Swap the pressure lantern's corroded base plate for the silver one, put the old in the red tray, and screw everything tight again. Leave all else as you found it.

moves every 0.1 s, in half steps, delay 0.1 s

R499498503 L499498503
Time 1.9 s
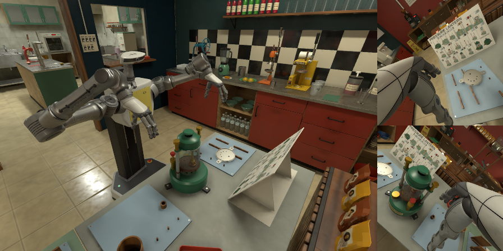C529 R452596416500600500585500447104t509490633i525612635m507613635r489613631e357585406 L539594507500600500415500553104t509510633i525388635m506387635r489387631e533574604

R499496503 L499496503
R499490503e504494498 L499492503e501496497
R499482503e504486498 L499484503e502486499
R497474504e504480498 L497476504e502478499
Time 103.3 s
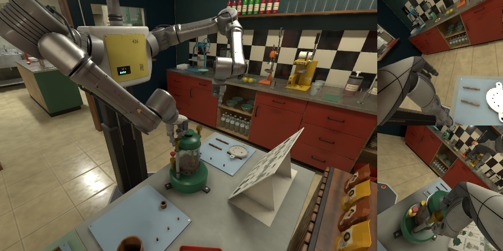C529 R487603407500600500546500589021t514525634i517577636m507547580r489544571e415499362 L543589480500600500497500400073t509510633i516388634m507453580r489457571e551493523

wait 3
Ri500498500
Rt501504500i500495500
Rt501505500i500494500
Ri500494500
Rt501504500i500494499
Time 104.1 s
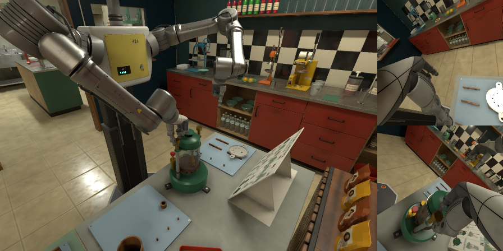C529 R487603407500600500546500589015t515529634i517572636m507547580r489544571e415499362 L543589480500600500497500400073t509510633i516388634m507453580r489457571e551493523

Rt500501500i500493500
Rt500504499i500494498
Rt501513497i502487496m500500498r500500498
Rt502522493i504480492m500500496r500500497
R496498501500486500500t502523492i504479492r500500497
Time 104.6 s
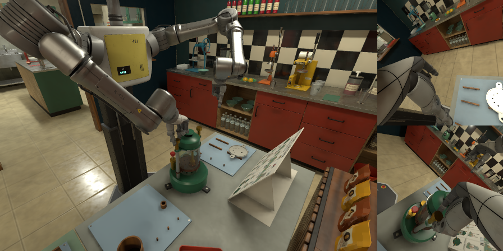C529 R488603407500600500546500589013t515529634i516568635m507547579r489544571e415499362 L543589480500600500497500400073t509510633i516388634m507453580r489457571e551493523

R496498501500466500500t502524492i503478492m500500497r500500497
R497498502499440498500t502522493m500500497r500500497
R498498504499418498500t502522494i504477492m500500497r500500497
R496498505498406501500t501521493m500500497r500501497
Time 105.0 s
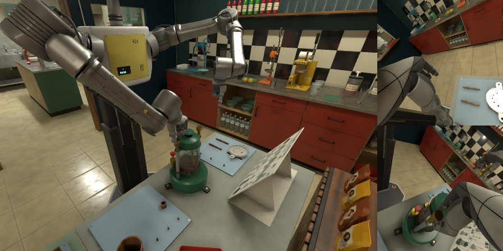C529 R488603407502600500522500597010t516532634i516569635m507547575r489544567e419500363 L543589480500600500497500400073t509510633i516388634m507453580r489457571e551493523

R492498506498402501500t501520494m500500497r500501497
R487498503497402502500t501519494m500500497r500501497e587508554
R484498499497402502500t501519494m500500497r500501497
R486498498497402502500t501519494m500501497
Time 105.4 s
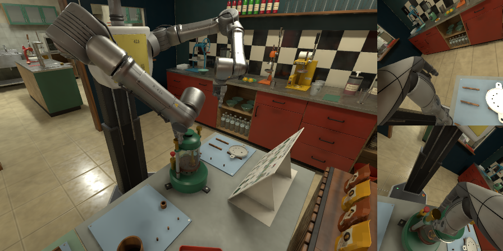C529 R489603408502600501452500588008t516534633i517567635m507547571r489545563e435502372 L543589481500600500497500400073t509510633i516388634m507453580r489457571e551493523

R485500494497402502500t501519494r500501498
R486500488496402501500t500518494r500501499
R486500485496402501500t501517494e551480557
R491500485496402501500t501517494
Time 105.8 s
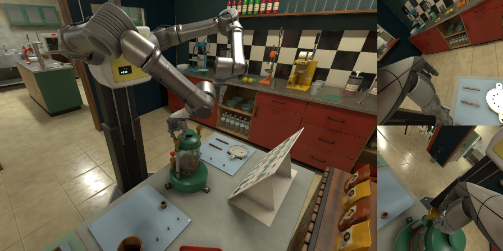C529 R488603410502600502406501533005t516536633i517565635m507548568r489546560e448501383 L543589481500600500497500400073t509510633i516388634m507453580r489457571e551493523

R493498480493402500500t501516494
R496498478494402499500t500514495
R499498473494400499500t501514495i504481492
R502498470493402498500t500512496i503482493e515454539
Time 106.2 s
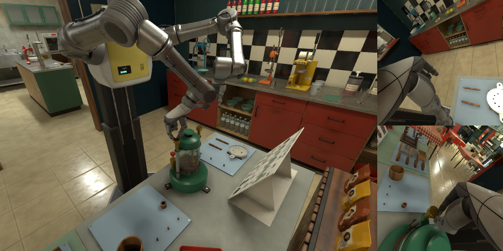C529 R486603411500600502408501461000t518543631i517561634m507548568r489546560e455495393 L542589481500600499497499400073t509510633i516388634m507453580r489457571e551493522

R508498474496402498500t500512496e511450537
R513496475496428498500t500512496e504464522
R519496475498468497500t501513495i503487494
R520496477498492497500t501514495
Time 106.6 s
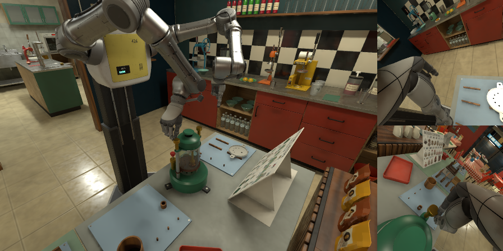C529 R484603410499600501451501413000t518543631i519554632m507548568r489546560e457487399 L542588481500600500496500400073t509510633i516388634m507453580r489457571e551493522

Rt501515495
R526496478t501515495i501487494
Rt501515494
Rt501516494i502486494
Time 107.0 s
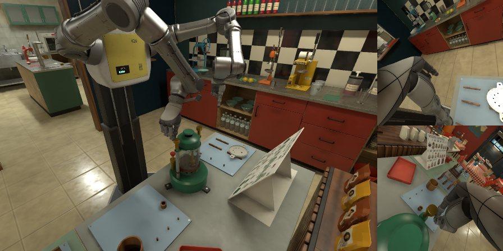C529 R483603410499600501454501411000t517543632i519553632m507548568r489546560e457486399 L542588481500600500496500400073t509510633i516388634m507453580r489457571e551493522

Rt501515494
Rt501515494
Rt501516494i503484493
Rt501516494
